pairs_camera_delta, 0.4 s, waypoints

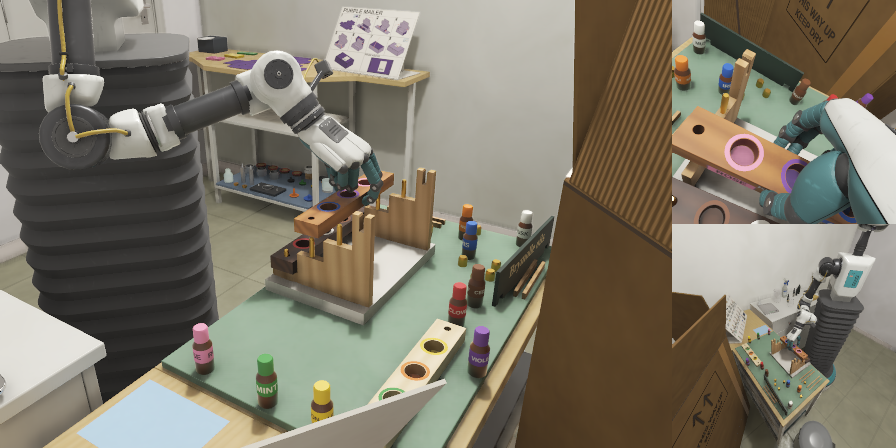R 31 -54 946, 14 78 61, 84 23 -49, 38, tips 16 20 124, 24 73 125, 6 73 125, -10 42 56, -22 42 51. Base. Camera 513, 0 -90 -43

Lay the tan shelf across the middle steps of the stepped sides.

position x=+0 y=+7 z=+2 rotation rx=-0.4 ry=-0.1 rz=+1.0 grip=-15 thumb thumb_x=+2 thumb_y=+24 thumb_z=-6 index index_x=-1 index_y=-14 index_z=-3 middle middle_x=+0 middle_y=-12 middle_z=-3 ring ring_x=+0 ring_y=+0 ring_z=+0 little little_x=+1 little_y=-1 little_z=+0 | base forward=+0 left=+0 turn_left=+0.0
